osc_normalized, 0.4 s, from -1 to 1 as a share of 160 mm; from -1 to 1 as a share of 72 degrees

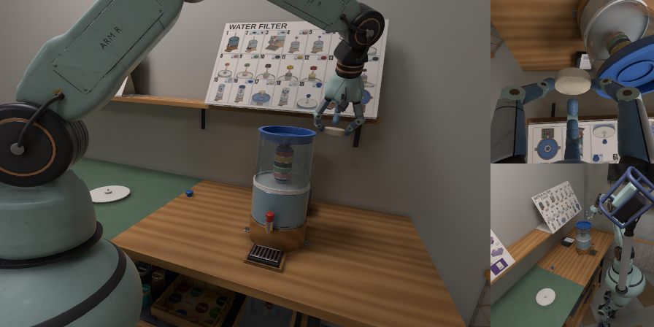R 485 -425 389, 47 8 -88, 39 88 28, 43, tips 0 -37 146, 32 20 146, -12 7 140. Base. Camera -274 -437 484, 90 32 -29, 35 -94 5

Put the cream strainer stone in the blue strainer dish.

[-0.013, 0.291, 0.032, -0.031, -0.026, -0.010, 0.61, 0.000, 0.000, 0.000, 0.000, 0.000, 0.000, 0.000, 0.000, 0.000, 0.000, 0.000, 0.000]
